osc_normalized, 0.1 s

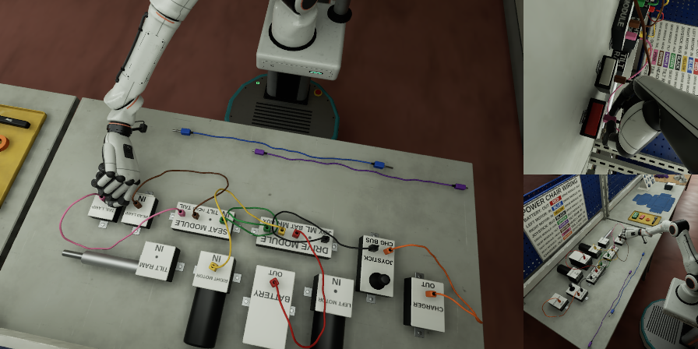R 775 -442 902, 74 -52 -42, 60 80 8, 0, tips 22 52 154, 25 82 157, 9 64 89, -14 61 80, -31 59 72. Base. Camera 968 47 1790, -37 -6 -93, -18 98 1

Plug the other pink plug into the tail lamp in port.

[0.000, 0.000, 0.003, 0.000, 0.000, 0.000, 0.95, -0.002, -0.014, 0.001, 0.000, 0.016, 0.002, 0.000, 0.000, 0.000, 0.000, 0.000, 0.000, 0.000, 0.000, 0.000, 0.000, 0.000, 0.000]
